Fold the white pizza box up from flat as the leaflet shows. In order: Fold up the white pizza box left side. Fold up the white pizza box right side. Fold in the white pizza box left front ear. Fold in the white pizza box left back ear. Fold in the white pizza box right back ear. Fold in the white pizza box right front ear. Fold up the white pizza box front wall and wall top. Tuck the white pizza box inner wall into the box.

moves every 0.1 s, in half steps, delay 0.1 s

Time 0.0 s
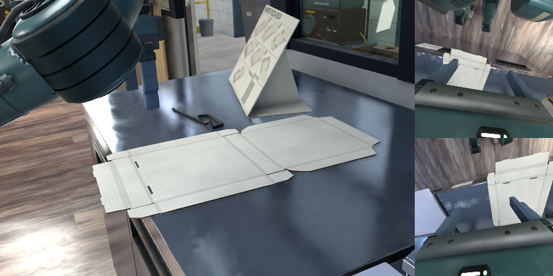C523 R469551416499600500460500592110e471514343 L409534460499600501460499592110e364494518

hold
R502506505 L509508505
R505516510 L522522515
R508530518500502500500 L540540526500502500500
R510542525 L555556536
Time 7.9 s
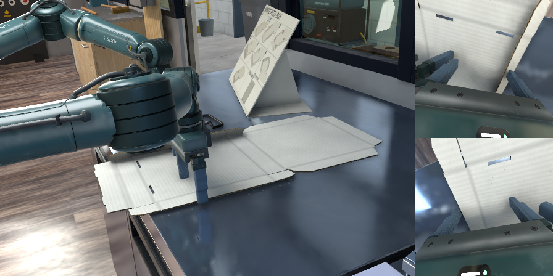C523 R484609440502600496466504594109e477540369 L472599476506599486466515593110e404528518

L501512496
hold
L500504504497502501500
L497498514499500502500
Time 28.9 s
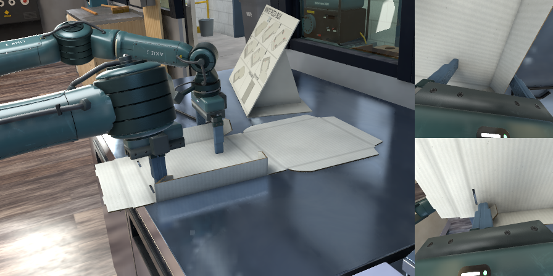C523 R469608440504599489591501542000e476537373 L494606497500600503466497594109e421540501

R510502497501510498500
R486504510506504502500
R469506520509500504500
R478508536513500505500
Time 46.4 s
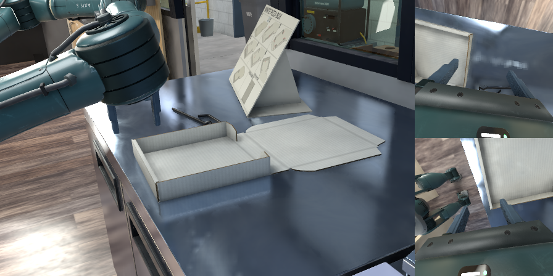C523 R459575445498600505594500533070e474524369 L455574506502600495467506594109e382522530

hold
hold
hold
hold
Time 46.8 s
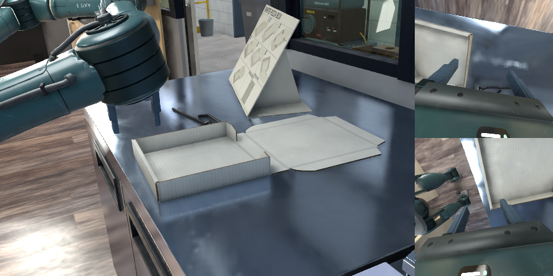C523 R459575445498600505594500533070e474524369 L455574506502600495467506594109e382522530

done
